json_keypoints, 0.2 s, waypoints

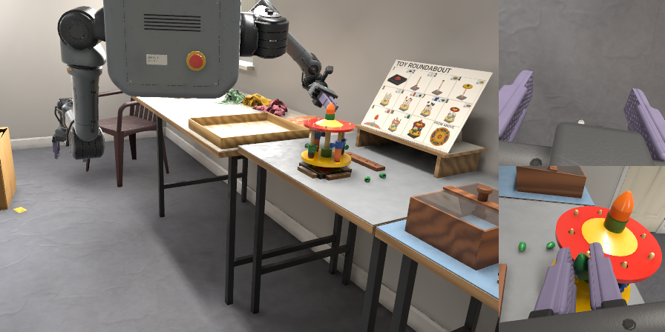R 327 -517 1006, -95 -13 -28, -24 89 39, 18. L 479 454 754, 21 11 -97, 1 -99 -11, 94. Base. Camera -1202 -105 1300, 94 -8 -32, -7 -100 4
{"right": {"points": [441.5, -501.0, 1038.9, 331.7, -533.6, 998.5, 322.8, -500.2, 1013.2]}, "left": {"points": [453.6, 440.4, 870.9, 479.7, 397.3, 748.0, 478.4, 510.6, 760.8]}, "base": [0.0, 0.0, 0.000]}

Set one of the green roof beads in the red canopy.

{"right": {"points": [430.4, -497.3, 1030.6, 315.7, -523.7, 1005.0, 311.9, -504.6, 1010.6]}, "left": {"points": [453.5, 440.4, 870.8, 479.7, 397.2, 748.0, 478.3, 510.5, 760.7]}, "base": [0.1, 0.0, 0.000]}
